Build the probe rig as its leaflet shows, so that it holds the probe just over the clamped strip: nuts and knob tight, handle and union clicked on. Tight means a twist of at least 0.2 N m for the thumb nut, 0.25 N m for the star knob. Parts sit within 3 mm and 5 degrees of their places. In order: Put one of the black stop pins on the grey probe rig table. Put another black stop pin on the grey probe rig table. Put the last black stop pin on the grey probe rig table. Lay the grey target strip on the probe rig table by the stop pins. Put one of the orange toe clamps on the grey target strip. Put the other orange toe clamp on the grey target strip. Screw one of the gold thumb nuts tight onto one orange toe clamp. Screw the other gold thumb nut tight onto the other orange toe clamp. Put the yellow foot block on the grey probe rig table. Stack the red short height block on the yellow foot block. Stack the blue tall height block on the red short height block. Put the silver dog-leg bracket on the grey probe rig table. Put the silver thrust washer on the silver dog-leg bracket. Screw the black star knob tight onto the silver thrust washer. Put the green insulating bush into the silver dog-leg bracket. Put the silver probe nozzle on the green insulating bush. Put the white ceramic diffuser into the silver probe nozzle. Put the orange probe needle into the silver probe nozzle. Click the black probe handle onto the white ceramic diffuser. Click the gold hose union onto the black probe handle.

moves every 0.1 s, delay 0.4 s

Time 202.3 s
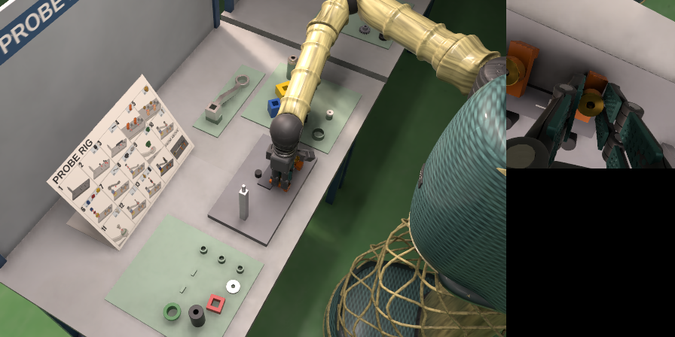C556 R526805444501600499452500412025e574721552

R500499501501546499500
R500499501501526499500
hold
R500499501501501500500
hold
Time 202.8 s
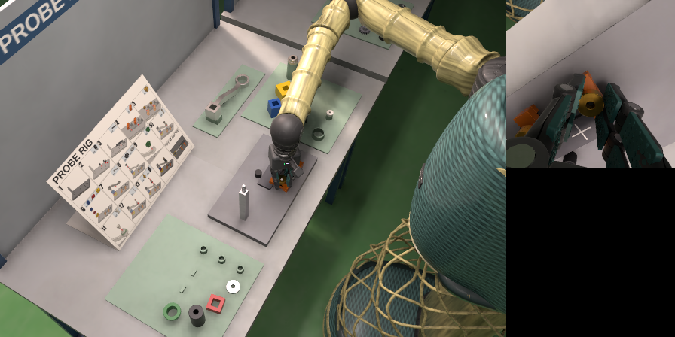C556 R526805444500600499401500490025e576727552

hold
R500499501500499500510
hold
hold
hold
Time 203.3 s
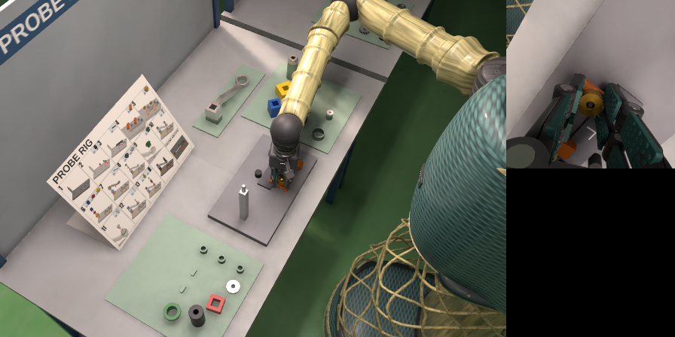C556 R526805444501600500401501514025e576728552

R500500498501494500500
R500500499500475500500e498496499
R500500499500457500500
R500500500500449500500e498492500
R500500500500448500500
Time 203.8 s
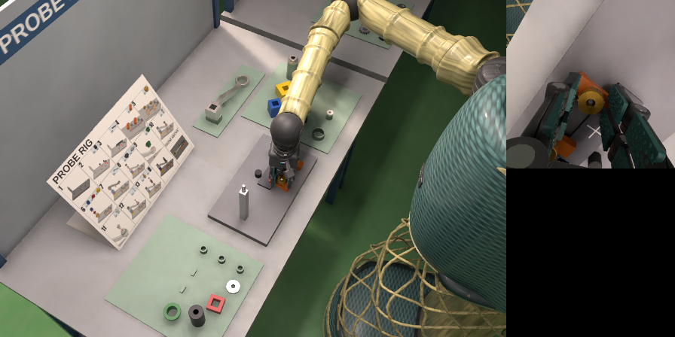C556 R526805445500600500401501513035e576728553

R500500500499448500500
R500499499499448500500e499491501
R501499500499448500500
R500500500500448500500
R500500499500449501500e498491500
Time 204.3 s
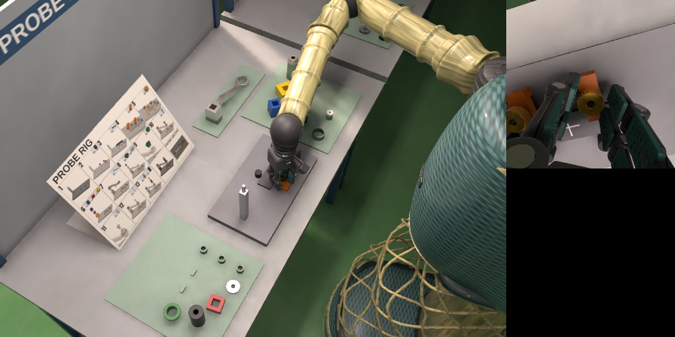C556 R526805444501600500417501444035e575724552

R500500499499449501500
R500499500499448500500e499491500
R500499500500448500500
R500500499500448500500e497493498
R500499499499448500500
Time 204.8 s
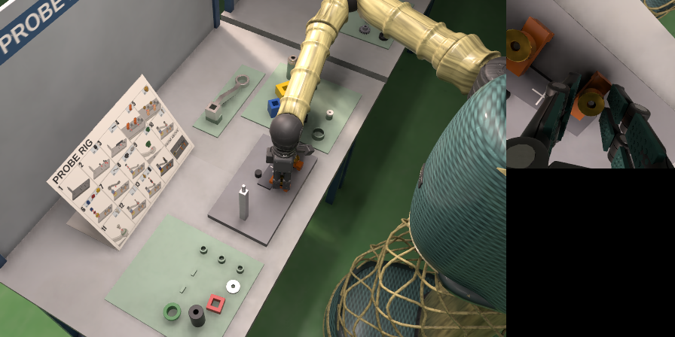C556 R526805444501600500499500400035e573718551

R500500500499449500500e498494498
R500500500499448501500
R500500499500448500500
R500499499500448500500e497492498
R500500499499449500500
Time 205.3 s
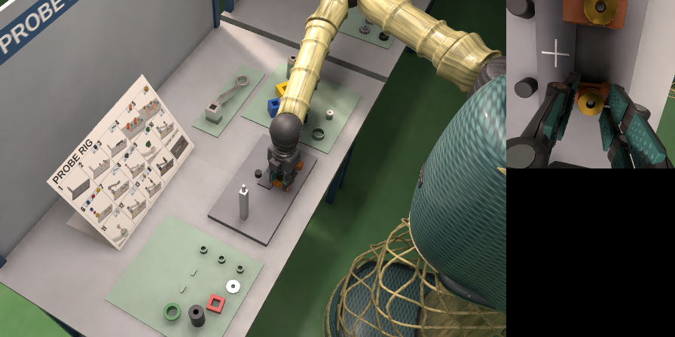C556 R526805444501600499582499443035e572714551

R500499501499449500500
R500499501500448501500e498493498
R500500499500448501500
R500500499499448500500
R500500500499448500500e498491498
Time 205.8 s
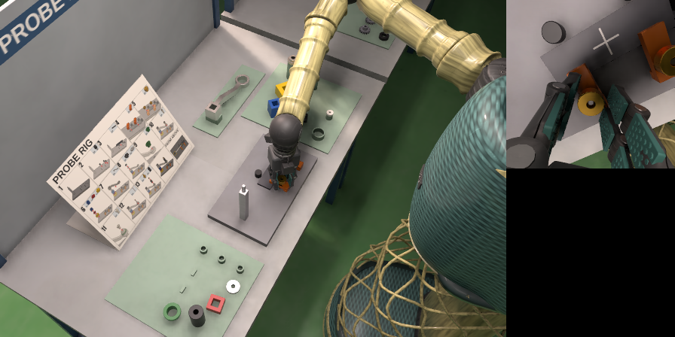C556 R526805444502600499594499535035e571710550

R500500500500448500500e498493499
R501500499500449500500
R500500499500448500500e497494497
R500499500499448501500
R500499500499450500500
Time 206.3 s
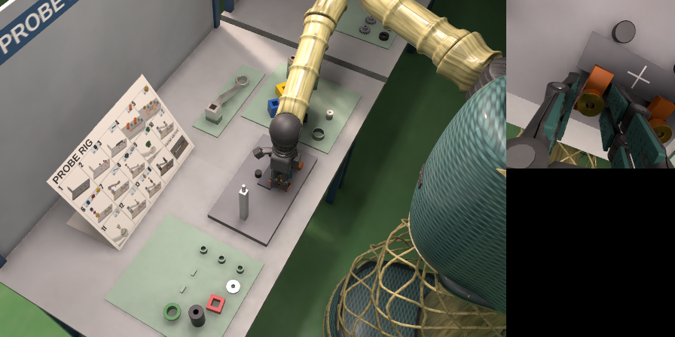C556 R526805444501600499525500597035e570705548

R500499500500466500500e498495498
R500500499500486500500
hold
hold
R500499500500500500478
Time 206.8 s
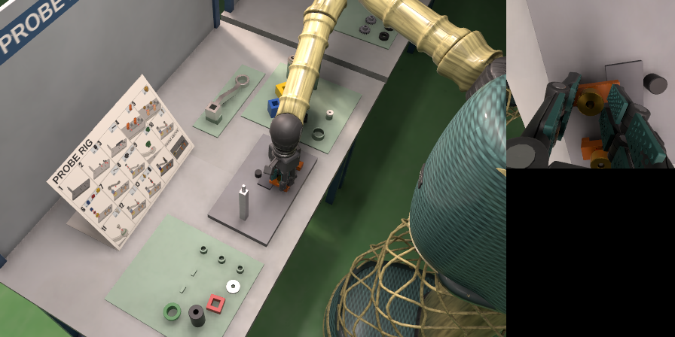C556 R526805444501600500435501576035e569701547

hold
hold
hold
R500500500500502500500
R500500500500518500500
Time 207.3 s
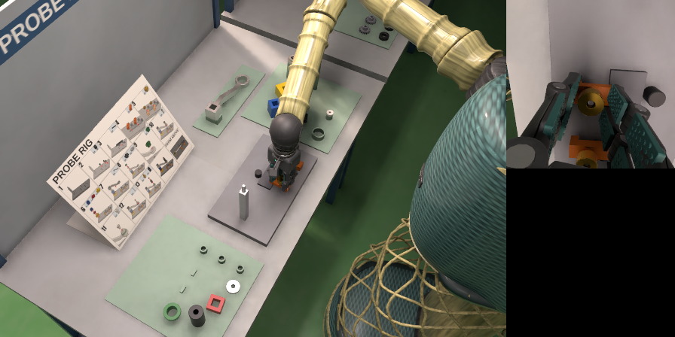C556 R526805444501600500426501567030e569701547

R500500500501538500500e502505503
R500500500501549500500
R500500500501551500500e501508501
R500500500501552500500
R500500500501552500500e502509502
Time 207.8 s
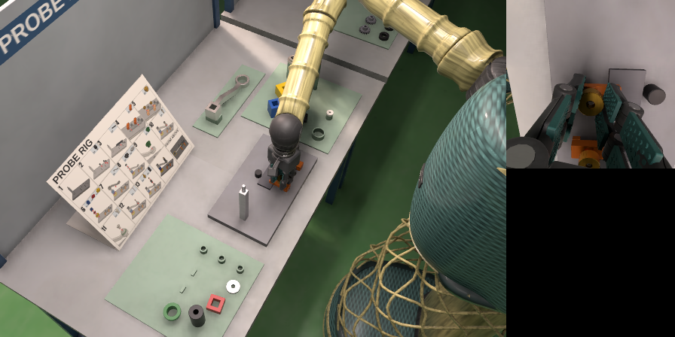C556 R526805444501600500434501575024e569701547

R500500500501552499500
R500500500501552499500
R500500500501552499500e501509501
R500500500501552499500
R500500500501552499500
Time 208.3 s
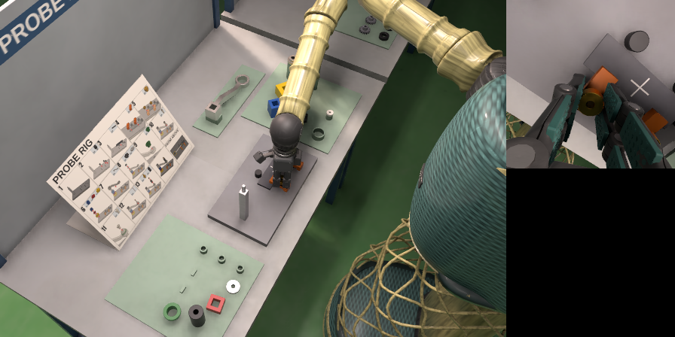C556 R526805444501600499521500598024e570705549

R500500500501552499500e501507501
R500500500501552499500
R500500500500552499500e502509502
R500500500500552499500
R500500500501552499500e502510502
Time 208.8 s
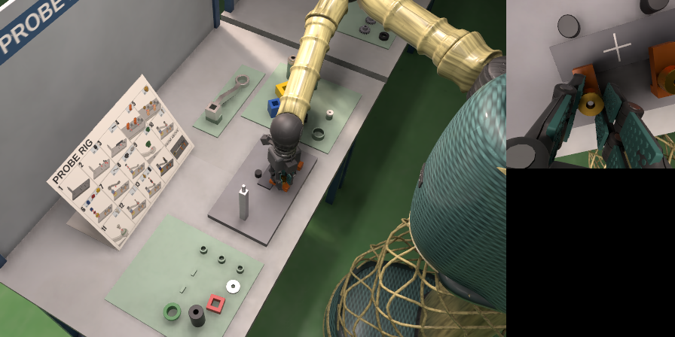C556 R526805444501600499593500538024e571709550

R500500500501552499500
R500500500500552499500e503510502
R500500500500552499500
R500500500500552499500e503510502
R500500500500552499500
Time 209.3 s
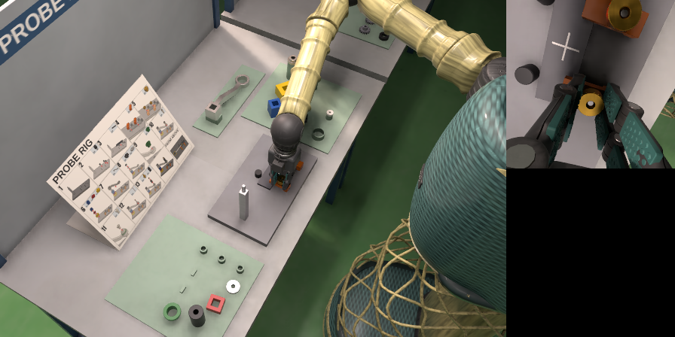C556 R526805444500600500584500445024e572714551

R500500500501552500500e502511501
R500500500501552500500
R500500500501552499500
R500500500501552499500e502511501
R500500500501552499500
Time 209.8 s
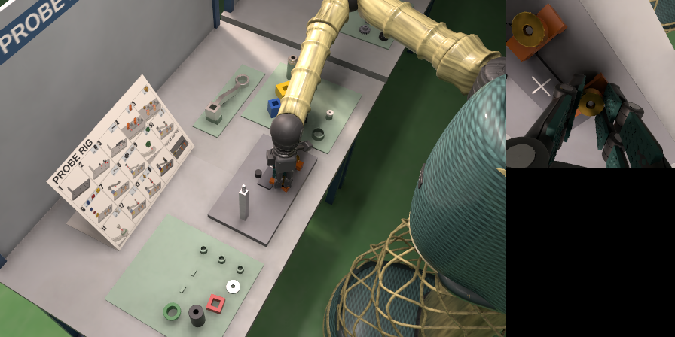C556 R526805444500600500502499400024e574719551

R500500500501551499500
R500500500501552499500e501511499
R500500500501552499500
R500500500501542499500
R500500500501522499500
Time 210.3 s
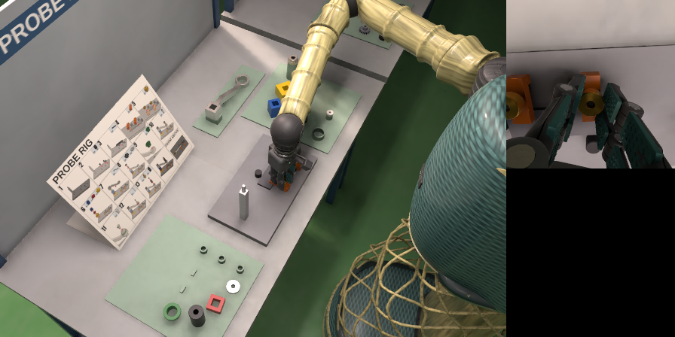C556 R526805444500600500419500441024e575724552

hold
hold
R500500500500500499511
hold
R500500500
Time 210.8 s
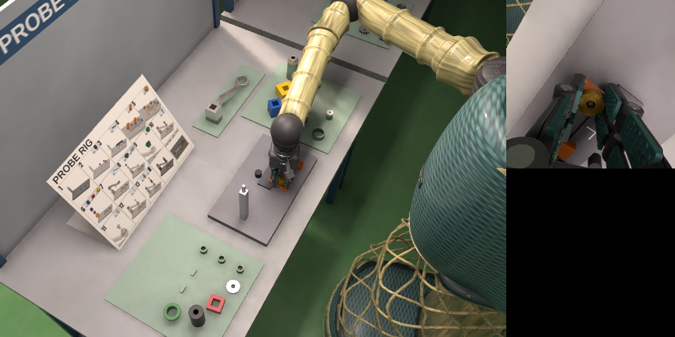C556 R526805444500600500401500514024e576728552

hold
R500500499500497500500
R500500499500481500500e500499501
R500500500500461501500
R500500500500451501500
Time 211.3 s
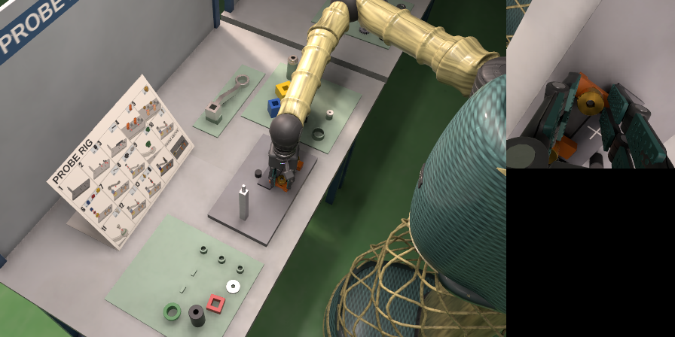C556 R526805444501600500401501515035e576728552

R500499499499449500500e498489500
R501499500500448500500
R500500500500448500500e499493501
R500500500499449500500
R500500500499449500500
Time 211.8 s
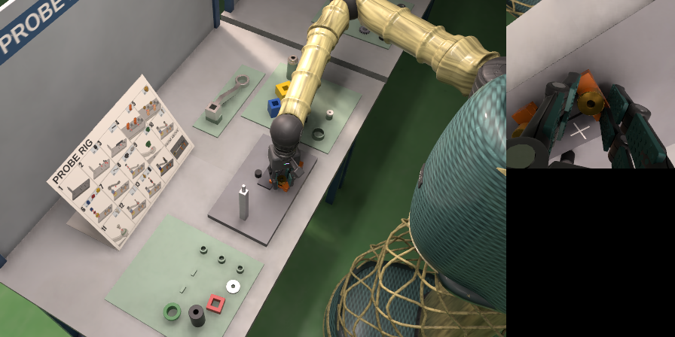C556 R526805444500600500405500468035e575725552

R500499500500448501500e498491499
R500499499500448500500
R500500500500449500500
R499499500499449500500e499491500
R501500499499449500500
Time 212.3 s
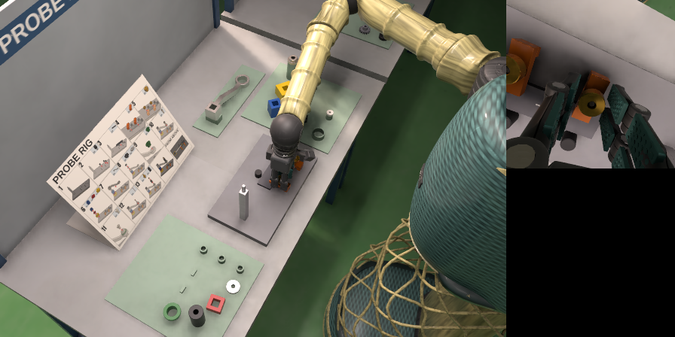C556 R526805445501600500472500404035e574720552

R500500499500449500500
R499499499500449500500e497493498
R500500499499448500500
R500500500499448500500
R501500500500448500500e498493499
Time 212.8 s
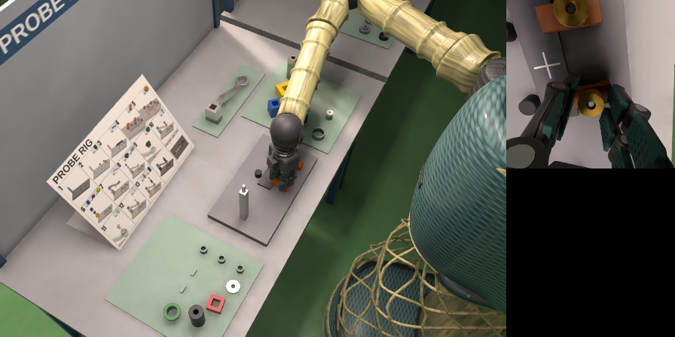C556 R526805444501600499563499422035e573716551

R500499500500449501500
R500500499499449500500
R500499500499449500500e498490498
R500500500500449500500
R500500500500448500500e498493499
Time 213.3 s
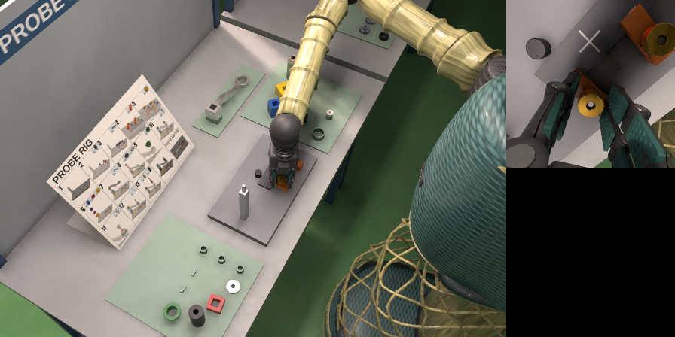C556 R526805444501600500599499516035e571711550

R499499499500448500500
R500500499500449500500e497492498
R500500499499449501500
R501500500499448500500e500494500
R501499500500448500500
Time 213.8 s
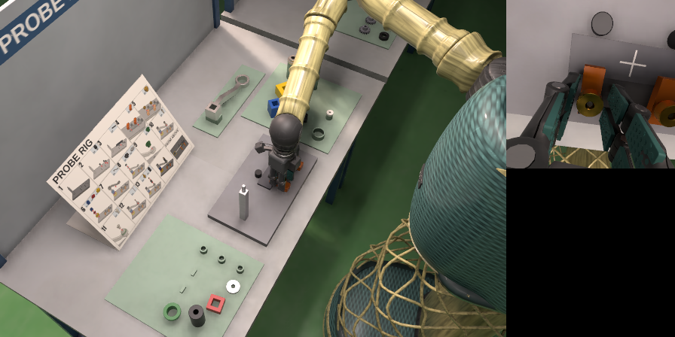C556 R526805444501600500552499585035e570707549

R500499500500449500500e498493498
R499499499500460500500
R500500499500481500500
R500500500500495500500
hold
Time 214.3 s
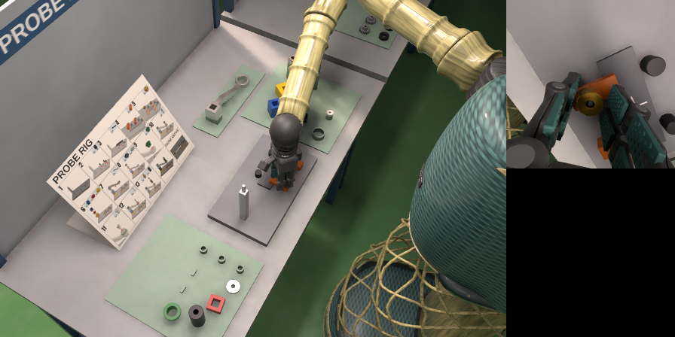C556 R526805445501600500460500592035e569703547

hold
R500500499500501500477
hold
hold
hold
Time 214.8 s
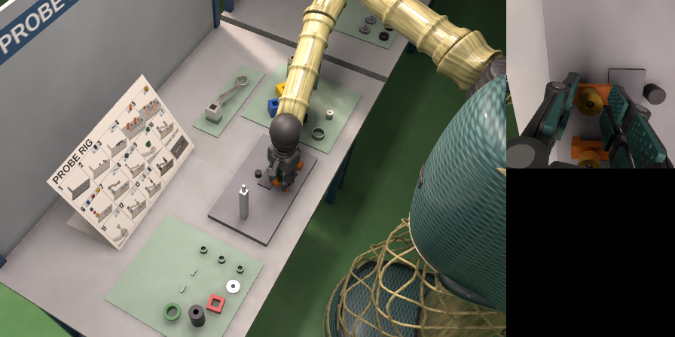C556 R526805444501600500430501571035e568701547

R500500500500511500500
R500500500500531500500e502505502
R500500500500546500500
R500500500500551500500e503508503
R500500500501551500500
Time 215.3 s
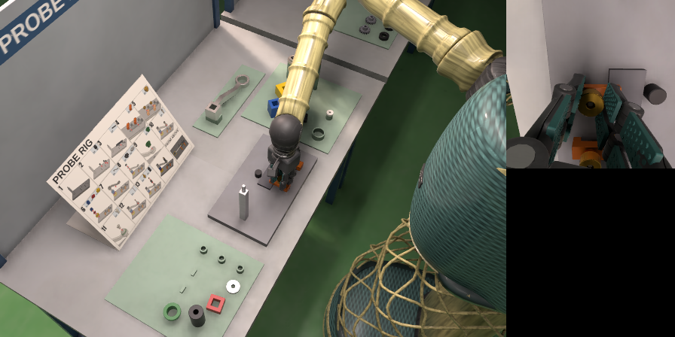C556 R526805444501600500431501573025e568701547

R500500500501551499500e503510504
R500500500501552499500
R500500500500551500500
R500500500500551500500e504507504
R500500500501551500500
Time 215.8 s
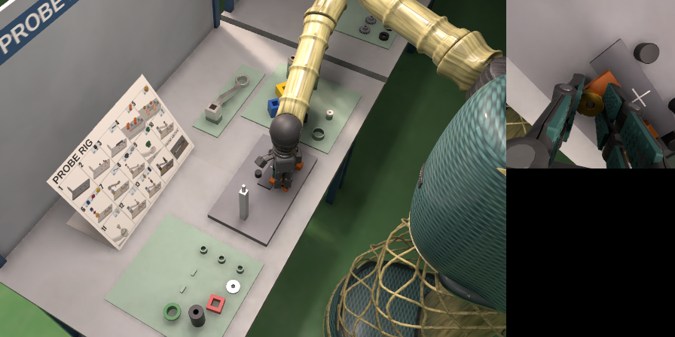C556 R526805444501600500500500600025e569704548

R501500500501552499500
R500500500501552499500
R500500500501551499500e503513504
R500500500501551499500
R500500500500552499500
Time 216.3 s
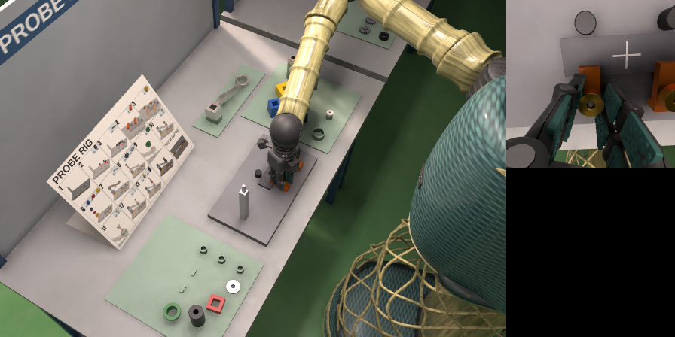C556 R526805444501600499582500557025e571708549

R500500500500552499500e503509502
R500500500501551499500
R500500500501551499500e502510502
R500500500500551499500
R500500500500552499500e503510502
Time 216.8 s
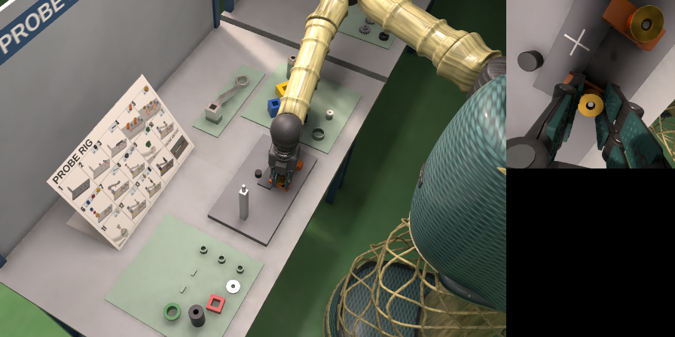C556 R526806444500600499594499466024e572713551

R500500500500552499500
R500500500500552499500e502511500
R499500500500552499500
R499500500501552500500e502510501
R500500500501541500500
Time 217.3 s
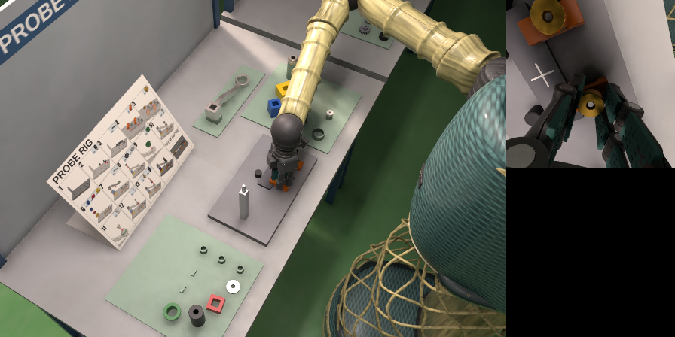C556 R526806444500600499517499401024e574719552

R500500500501521500500
R500500500500507500500
hold
hold
R500500500500502500514
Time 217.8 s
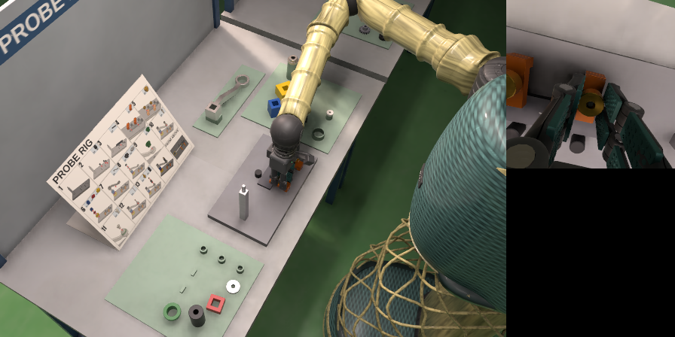C556 R526806444500600500443500418025e574723552

hold
hold
hold
R500492502
R501480506501501502500
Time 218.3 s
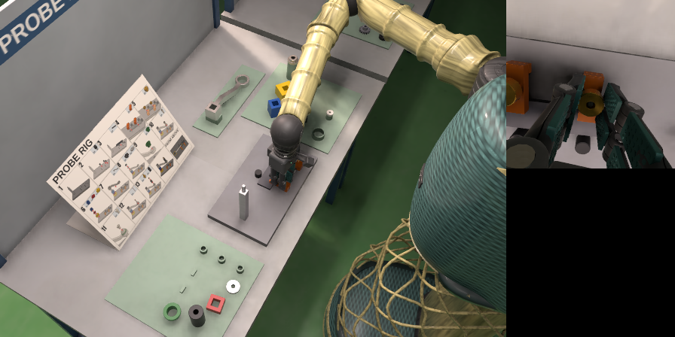C556 R526806444500600500439500421030e574723552

R502474518503503504500e514486510
R503478536506506506500e527487519
R504485550508508508508
R505490554508507508500
R504492555508507508510
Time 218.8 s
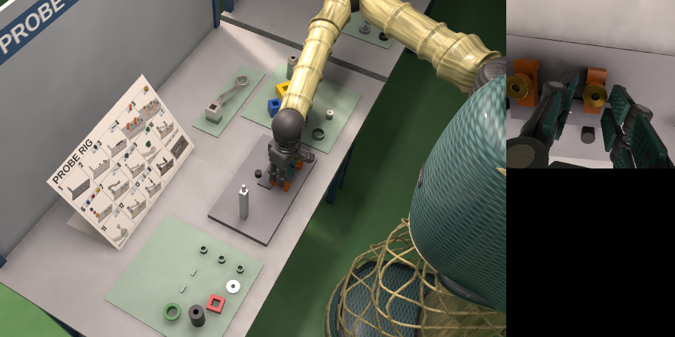C556 R526800447498600501437500423039e576720553

R504494554509508508500
R504496554510508508506
R505497555510508507500
R505498556510508507504e541503515
R504499556510507507500e540505513
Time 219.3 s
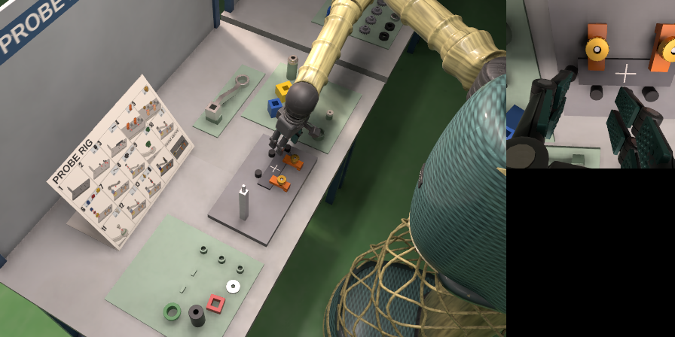C556 R528793474485598515427499432053e595713565

R504500556510507506500e537503511
R504500556511508506500e534500509
R505502555511508506500e532502507
R504503555511508506500
R504506554511508506500
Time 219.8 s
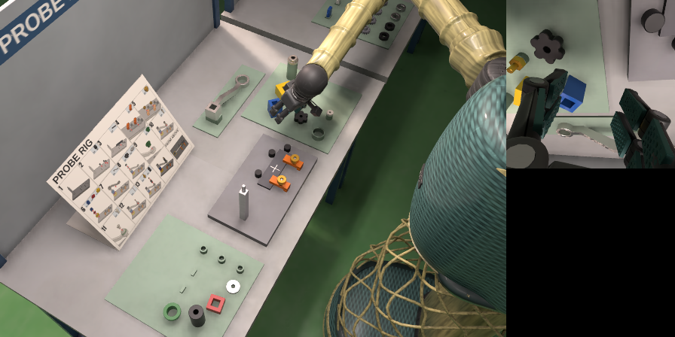C556 R530792507475590536417500444064e621712574

R504509552511507505500
R504513541509506504500
R502516525506504503500
R501515511504502501500
hold
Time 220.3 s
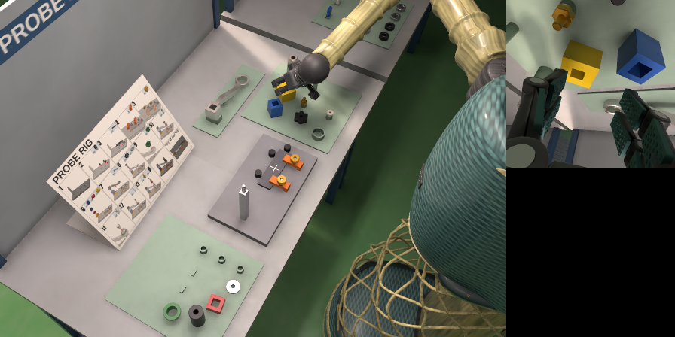C556 R532794533473580554411500455064e634713577

hold
hold
hold
R498506500500500501500
R496513500501500502500
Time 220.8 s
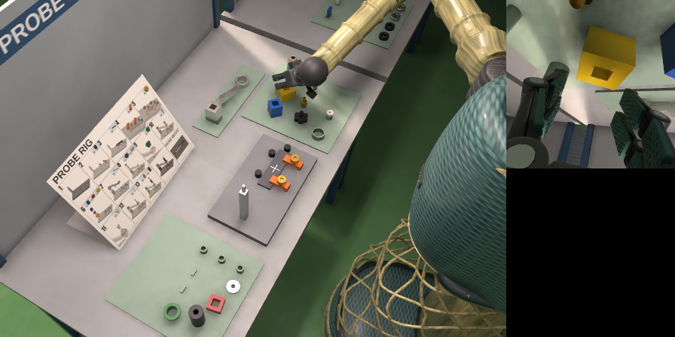C556 R533800543473574561409501460064e637715577

R497518500
R498520499e494509499
R500518499e496509499
R500514499e496506499
R500507499e499503500
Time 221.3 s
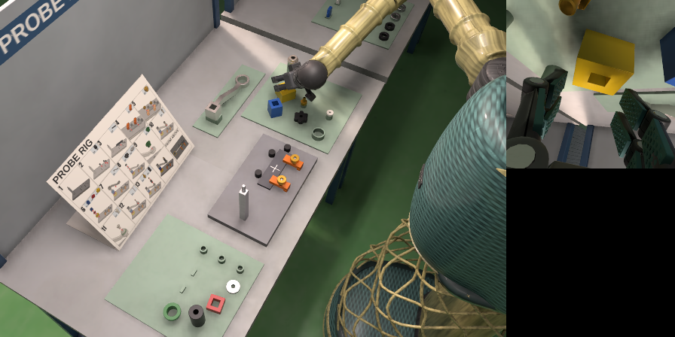C556 R532804543472573562409499460064e636716577

hold
hold
R500500499500500500477
R500500500
hold
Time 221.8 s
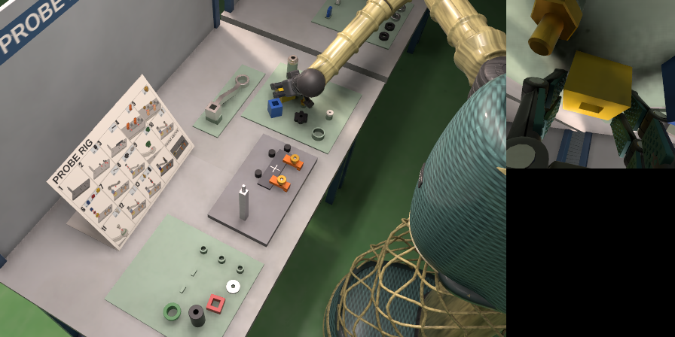C556 R532811543472573562409499460064e633720577

hold
R500497499
R500485498500499500500
R499470495500497500500
R497458488500495500500
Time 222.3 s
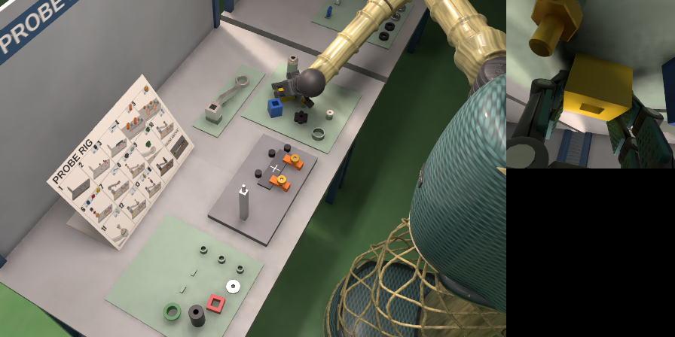C556 R532811543472573562409499460054e634720577

R495452480500494500500
R491454471500494500500
R489459465500494500500
R487464460501493500500e475492496
R487468457501493500500
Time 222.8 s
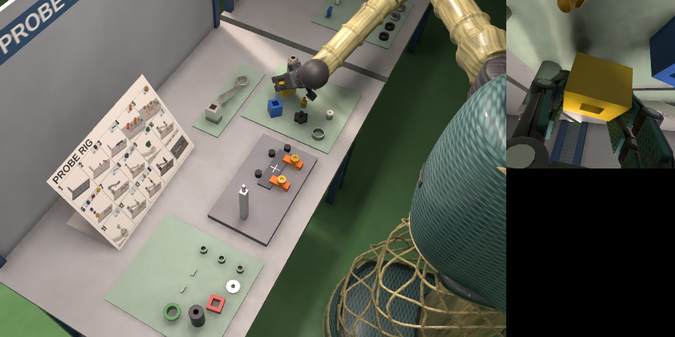C556 R531798540469574560411499455054e637716577

R487472455500494500500
R486474453500494500500
R485477451500493499500
R485479450500493499500
R486482450500494500500e454491483
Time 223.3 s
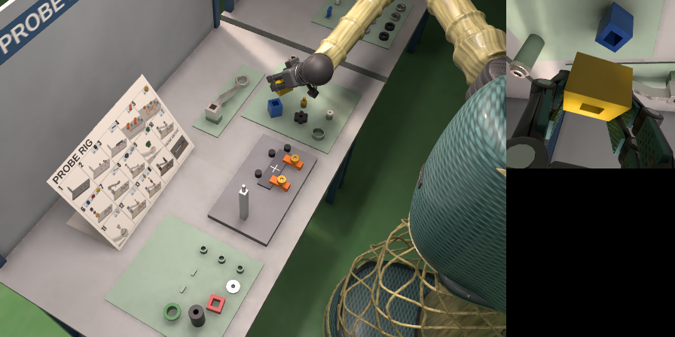C556 R525778520461573556417499444054e627710576

R485483450500494500500e454493482
R485485450499493500500
R485486449500493500500
R485488449500493500500
R485488448500493500500
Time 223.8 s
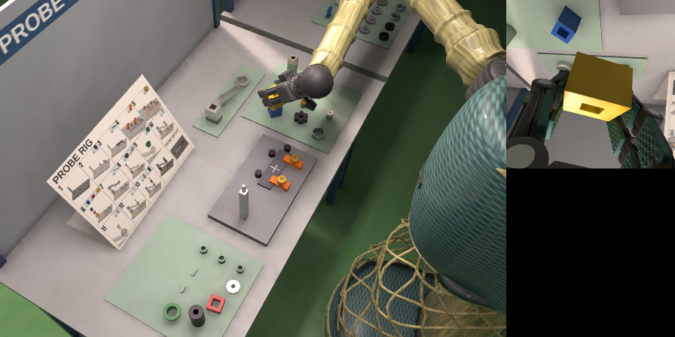C556 R518767494456574551424500435054e604703569

R485489448500493500500e457496471
R485491449500493500500e458485465
R485493449499494500500e460474462
R485493448499494500500
R485495447500493500500
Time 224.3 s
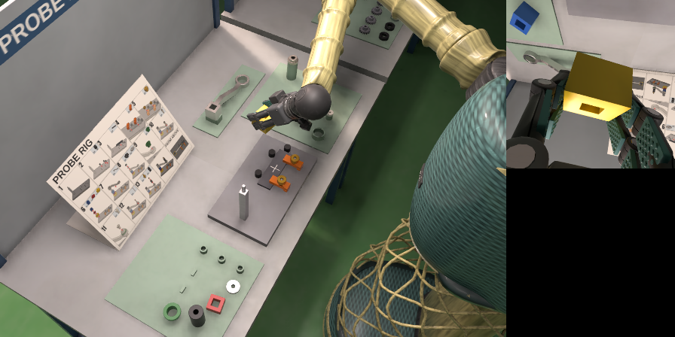C556 R510760467450574545433500426054e579698555

R485497448500493500500
R485499449499493500500
R486503451499493500500
R489512460500494500500
R493521473500496500500
